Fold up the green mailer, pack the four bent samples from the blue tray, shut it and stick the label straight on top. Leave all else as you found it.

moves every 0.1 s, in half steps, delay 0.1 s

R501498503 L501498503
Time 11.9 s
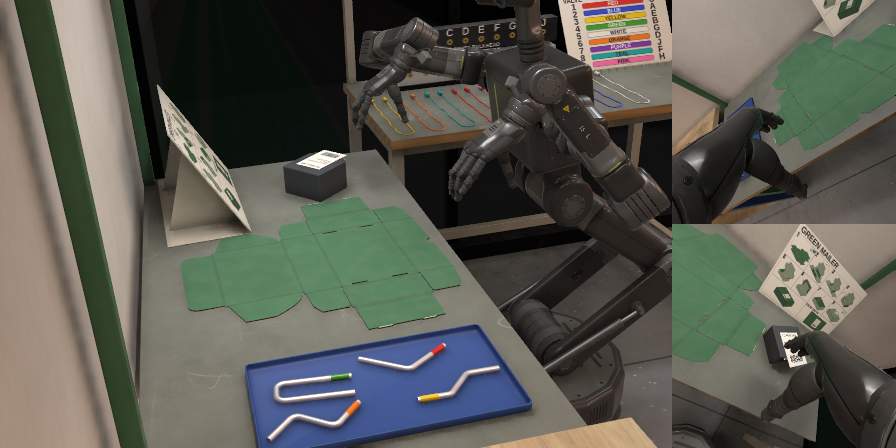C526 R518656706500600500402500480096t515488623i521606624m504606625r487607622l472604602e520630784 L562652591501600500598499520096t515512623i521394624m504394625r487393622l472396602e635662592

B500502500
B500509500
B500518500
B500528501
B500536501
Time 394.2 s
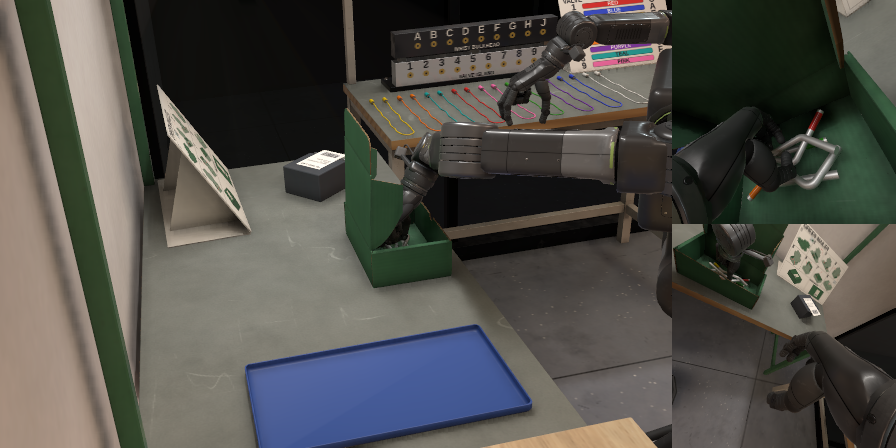C526 R601650681500600500400500505060t515509624i523584625m507584625r490540566l479539560e702607693 L516696615500600500589500546008t518470606i518439608m507455563r490458556l478459552e549619553

Lm500501507l500500503
Lr500500502
hold
Lr500500502l500501501
Lr500500502
hold
Ll501500501
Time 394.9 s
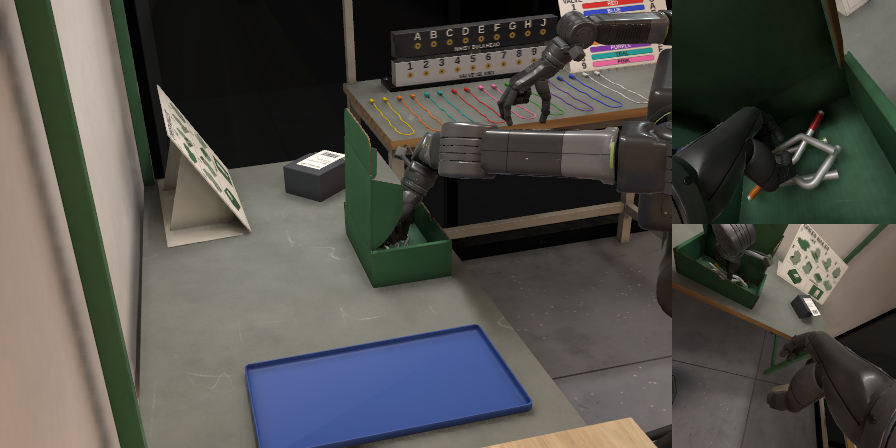C526 R601650681500600500400500505060t515509624i523584625m507584625r490540566l479539560e702607693 L516696615500600500589500546007t518468606i518438608m507456571r490459562l478460556e549619553

hold
L502498496l501501501
hold
hold
hold
L499486497t499503500i499497500r500501501l500500501
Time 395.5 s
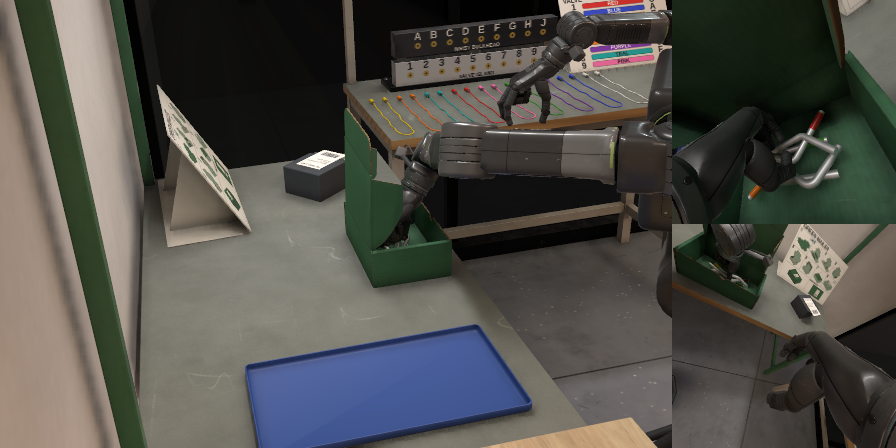C526 R601650681500600500400500505060t515509624i523584625m507584625r490540566l479539560e702607693 L516696615500600500589500546006t518468606i518438608m507456571r490459563l479460557e548619553

L499468497m499500502r500500502l500500502
L501434498r500500502
L506410496t500501500r500500502
L526404496m500500501l500500501e495442491
L552418497e500444496
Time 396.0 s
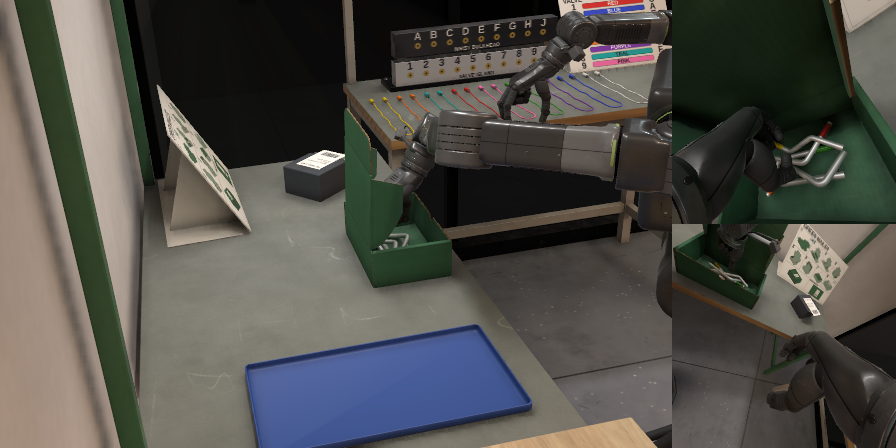C526 R601650681500600500400500505060t515509624i523584625m507584625r490540566l479539560e702607693 L516682615500600500589500546011t517471606i517435608m506456573r490459565l478461559e547613551

L580436499m500500501
L594452492499502497500
L583474459499514497500
L562488423498528499500
L543498396500536500500e474474398
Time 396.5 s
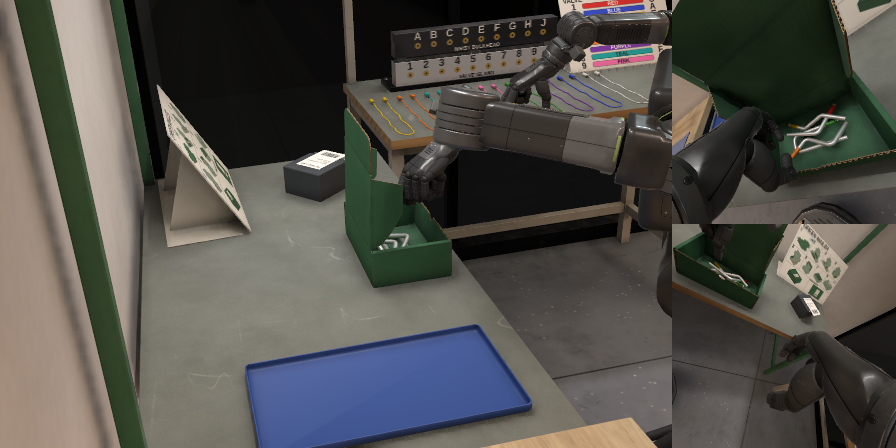C526 R601650681500600500400500505060t515509624i523584625m507584625r490540566l479539560e702607693 L535670611500600500592500540011t518471606i517435608m506456574r490460566l478461559e546603547

L537502391501536498500e478478393
L531500389501532498500e485478388
L529500388498528499500
L526498386498526499500
L522498394498524499500
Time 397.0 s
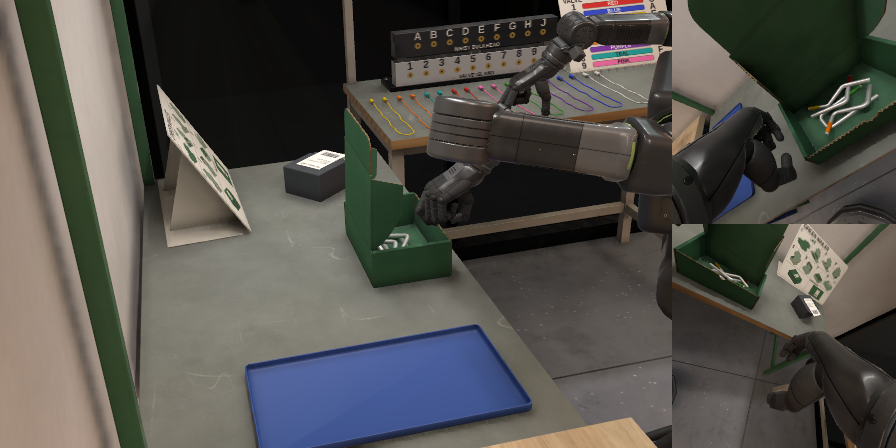C526 R601650681500600500400500505060t515509624i523584625m507584625r490540566l479539560e702608693 L543670584499600500599500513011t518471606i517435608m506456574r490460566l478461559e541598521

L515500428499516497500
L506500468
hold
L499500502500500500500
hold
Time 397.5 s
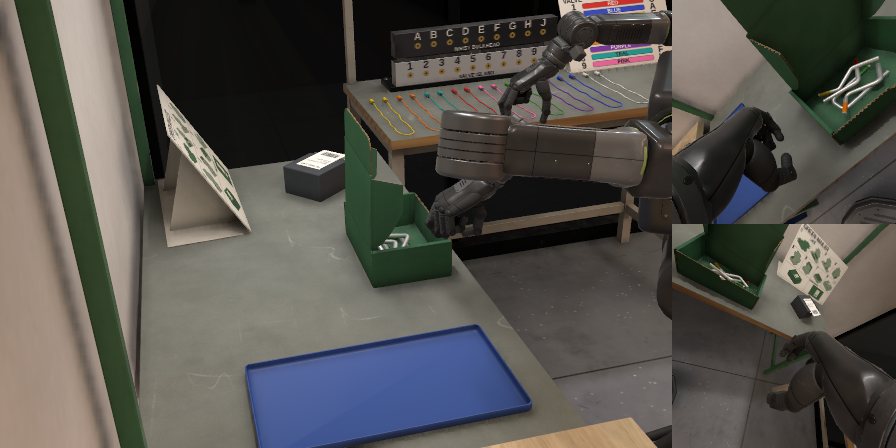C526 R601650681500600500400500505060t515509624i523584625m507584625r490540566l479539560e702608693 L546670572501600500600499504011t518471606i517435608m506456574r490460566l478461559e542597504

hold
B501498503
B503491510
B506481522
B509471534
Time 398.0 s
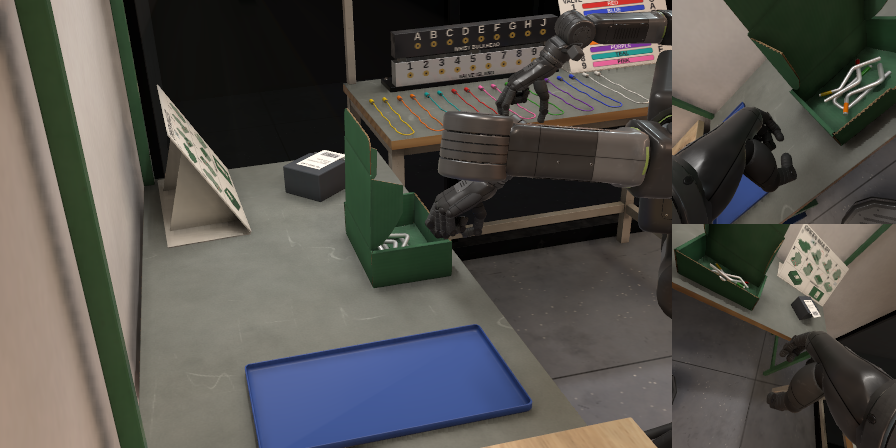C526 R599649681500600500400500503060t515509624i523584625m507584625r490540566l479539560e701608695 L546670572500600501600500506011t518471606i517435608m506456574r490460566l478461559e543597504

B512462545
B515455553
B518448562
B520445566
B521442571
